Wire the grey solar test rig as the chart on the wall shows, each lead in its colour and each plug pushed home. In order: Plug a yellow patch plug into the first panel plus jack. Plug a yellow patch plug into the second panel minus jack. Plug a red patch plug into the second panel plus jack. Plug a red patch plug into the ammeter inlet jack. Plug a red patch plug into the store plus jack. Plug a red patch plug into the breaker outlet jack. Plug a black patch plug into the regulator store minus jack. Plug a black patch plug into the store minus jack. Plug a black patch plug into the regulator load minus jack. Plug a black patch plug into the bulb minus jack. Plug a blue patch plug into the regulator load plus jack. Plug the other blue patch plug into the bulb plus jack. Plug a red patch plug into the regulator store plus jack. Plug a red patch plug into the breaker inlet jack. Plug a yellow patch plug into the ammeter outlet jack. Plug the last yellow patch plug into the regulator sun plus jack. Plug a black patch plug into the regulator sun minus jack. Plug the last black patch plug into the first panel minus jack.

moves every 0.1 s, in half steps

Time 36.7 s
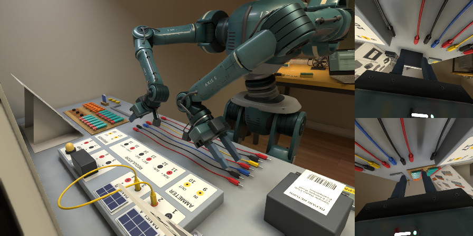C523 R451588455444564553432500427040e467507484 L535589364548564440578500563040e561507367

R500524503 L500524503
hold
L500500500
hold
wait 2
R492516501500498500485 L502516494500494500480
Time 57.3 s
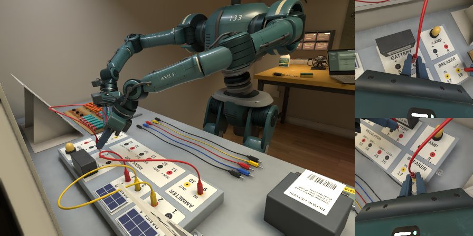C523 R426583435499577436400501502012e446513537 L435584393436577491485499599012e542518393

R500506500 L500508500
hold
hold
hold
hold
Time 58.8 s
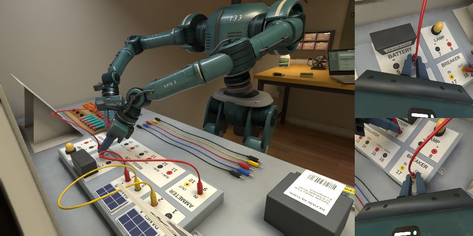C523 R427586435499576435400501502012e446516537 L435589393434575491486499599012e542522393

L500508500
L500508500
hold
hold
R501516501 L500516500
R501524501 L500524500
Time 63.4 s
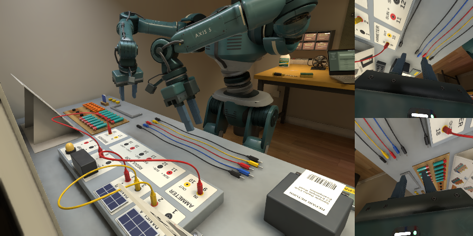C523 R447565459478591534416500446040e448490510 L513566378533592478555500583040e565491375

R515518508525484517500 L550516486480520474500
R516520506525484517500 L547520486480520474500e486496509
R514522505524484519500 L547524486479520476500
R514528505522484520500 L549528485479520478500
R517540505522482520500 L552538484479520478500
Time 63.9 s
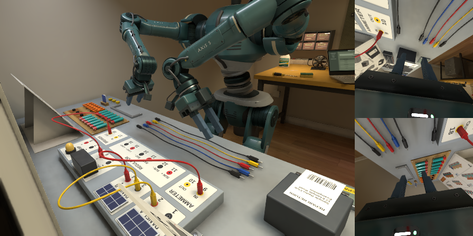C523 R451571461457576549425500434040e453493495 L527572375546576454570500571040e562491377

R517552505521484519500e524532441 L553550483478520480500
R513562504514488515500e523542448 L546562485484514485500
R511566502506494508500e516544464 L536568490491508492500
R509558502503498503500 L521558495
R504544501 L507544498
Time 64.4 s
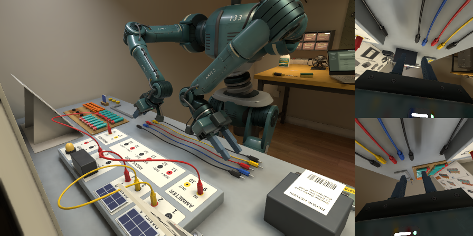C523 R454587462444564553431500428040e458504483 L538587371548564440578500562040e559500377

R501524501 L501524499e499524499
R500508500 Le507512495
L501500501
hold
hold
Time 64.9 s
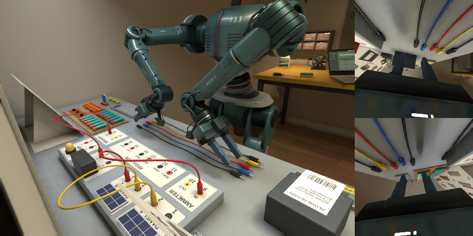C523 R455590462444564553431500428040e458507483 L538590371548564440578500562040e560504376

hold
hold
R492516503500506500480 L501516496500500500480
R483532507500514500500 L504530490e504532496
R485536505500514500500e501518501 L504536490e510542492
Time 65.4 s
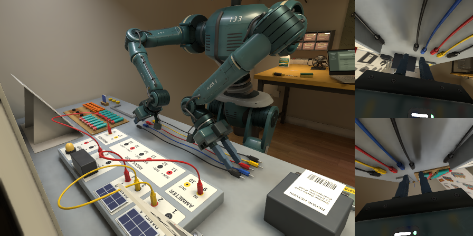C523 R452595463448564556426500432022e458509483 L539595370548564440578500563024e560507376

R492532503499508499500e501524499 L504534493e504534498
R497528503 L503528497e499524501
R499524501 L500522497
R500514500500500500500 L501514499
hold
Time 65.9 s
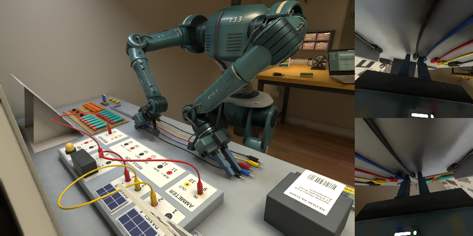C523 R452601463450565557425500434020e459514483 L539600369548564440578500562020e561513376

R500500500
R500500500500500500480 L501502501500498500480
hold
hold
hold
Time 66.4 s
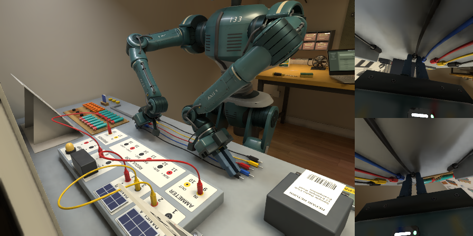C523 R452601464450565558425500434012e459514483 L539600369548564440578500563012e560513376

R499494499 L500496500
R497466489 L493468502
R496436480500502500500 L482436505501500501500
R494416471496510496500 L471414509506494505500
R494412462491520492500e496448507 L465412512510486507500
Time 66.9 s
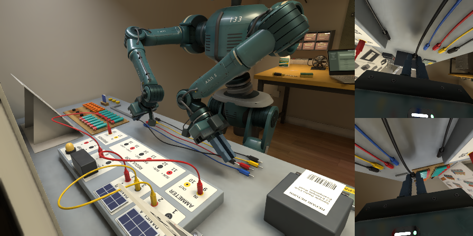C523 R451586458454567558422500438012e458507484 L534586371548567444576500565012e562506375

R495424461487526491500e498454509 L465424515513482509500
R498442463482530490500 L468442514515480513500
R498454466481530488500 L470454513517478518500
R498462466478530488500 L470462513515478519500
R500470467475528491500 L470468513517480520500e515482495
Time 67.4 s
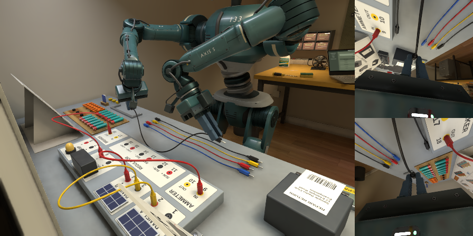C523 R450571448478581554408500462012e456499487 L526572374546581464561500579012e566498374

R498472466475526491500 L468472514517482520500
R498474463474526493500 L468474514515482522500
R499478462473528494500 L468478514514480523500
R499480462473528494500 L465480515515480525500
R498482460473526494500 L465482515513482525500
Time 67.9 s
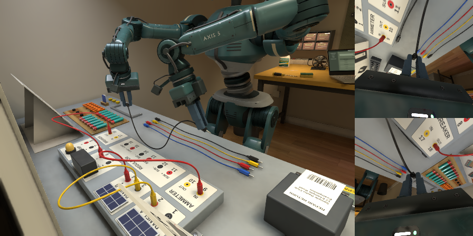C523 R450565438496593536401500487012e454497491 L516565378532593484546500589012e570495372

R498484458472526499500 L465484515513482525500
R498486458473526500500e498490509 L463484515513482525500
R498486455473526500500 L463486515510480525500
R496488453472526502500 L461490516510480525500
R496492453470526503500 L461492516508482526500e512500495
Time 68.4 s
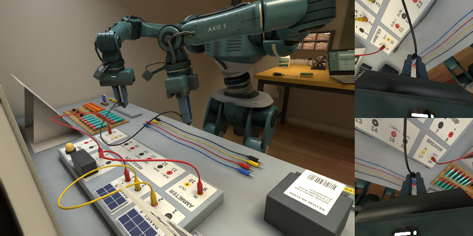C523 R449561425502599511401500512012e453496493 L506562382510599497529500596012e573496371

R496494453471526506500 L460494515507482528500e512500495
R494496449469522507500 L457494515509484529500e512502495
R493496445468518509500 L454498515509486532500e514510494
R491500444465514509500 L448500516506490535500
R490502442464510510500 L447504514508494536500
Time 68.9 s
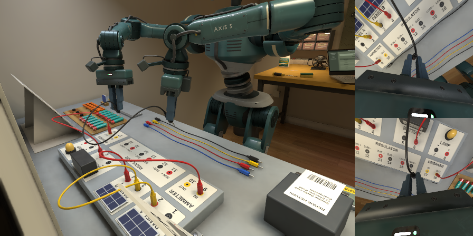C523 R447560411494598481405500530012e452496495 L493561386480598503516500599012e577498369

R488506441464504510500 L446506516506496538500
R487510440462500512500e496512504 L447510514506498538500
R488516441462500512500 L447516514506500538500
R487522440464500513500 L445524513506500538500
R487538434465500512500 L441540514506500538500
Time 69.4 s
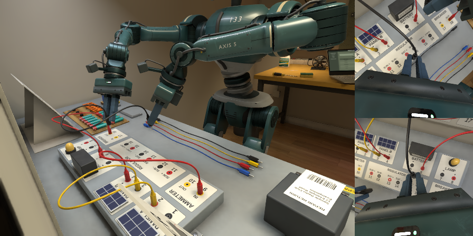C523 R443564394483585449405500532012e452501496 L478566390447585508515500599012e579506368

R486556431467500510500 L438556515505500534500
R490568445479500508500 L451570513503500521500
R495572463492498503500e518544465 L468574509500500508500e471542514
R496562480 L485562505500500503500e479528511
R498546493 L493546502
